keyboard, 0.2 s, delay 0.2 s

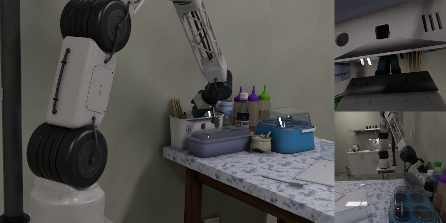R 132 427 2151, -39 72 57, -82 0 -57, 7. Camera 558, 1 19 98, 100 -4 0

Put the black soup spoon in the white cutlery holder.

> z12
